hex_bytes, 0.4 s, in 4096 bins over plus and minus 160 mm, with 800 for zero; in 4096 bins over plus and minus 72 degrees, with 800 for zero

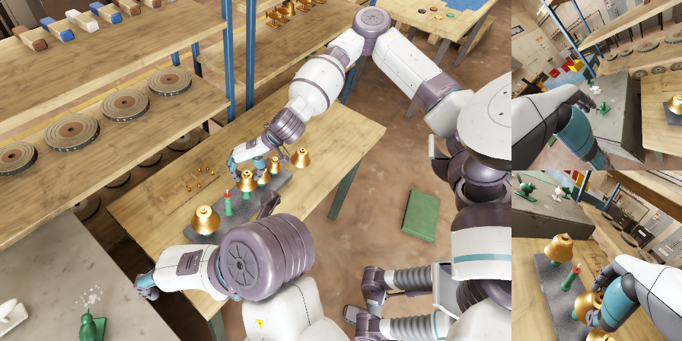R -9 836 667, 0 100 0, -99 0 10, 41, tips 22 25 153, 34 87 154, 9 86 154. L -91 554 187, 0 100 1, 99 0 -10, 119, tips 21 14 152, 30 -130 154, 6 -130 154. Base. Camera 992, 2 77 64, 100 -3 0

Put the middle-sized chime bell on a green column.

7FF7FF815800800800C74800800800800800800800800800800800800800800800000800800800800800800800800800800800800
